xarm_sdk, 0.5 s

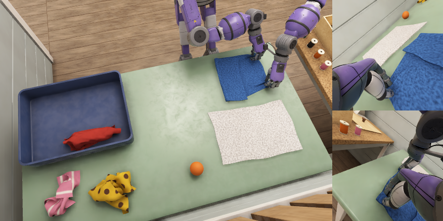R 393 169 17, 0 0 -100, 97 23 1, 7, tips 15 37 124, 21 60 125, 4 58 126, -13 55 122. L 571 165 17, 0 0 -100, -95 32 0, 9, tips 14 -31 125, 21 -54 125, 4 -56 125, -13 -55 122. Base. Camera 980 -497 1040, -36 10 -93, 25 97 1
right.set_servo_cartesian([392.9, 168.7, 16.9, 179.7, -0.1, 103.5])
right.set_gripper_position(64)
right.move_thumb(14.6, 36.7, 124.5)
right.move_index(21.3, 60.1, 125.3)
right.move_middle(3.8, 57.7, 125.7)
right.move_ring(-12.5, 54.7, 121.8)
left.set_servo_cartesian([571.0, 164.7, 17.1, -180.0, -0.1, -108.7])
left.set_gripper_position(79)
left.move_thumb(14.4, -30.8, 125.2)
left.move_index(21.0, -53.8, 125.4)
left.move_middle(4.1, -55.7, 125.2)
left.move_ring(-12.6, -54.6, 121.6)
base.move(0.0, 0.0, 0.0)

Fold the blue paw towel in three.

right.set_servo_cartesian([397.2, 167.5, 13.1, 180.1, 0.0, 103.5])
right.set_gripper_position(0)
right.move_thumb(16.5, 58.2, 117.5)
right.move_index(20.2, 48.4, 122.1)
right.move_middle(4.6, 48.5, 123.0)
right.move_ring(-12.6, 50.3, 122.1)
left.set_servo_cartesian([566.8, 164.8, 12.9, -180.2, -0.1, -108.7])
left.set_gripper_position(0)
left.move_thumb(15.2, -32.7, 124.4)
left.move_index(21.0, -47.2, 124.3)
left.move_middle(4.1, -46.6, 125.4)
left.move_ring(-12.7, -46.5, 121.7)
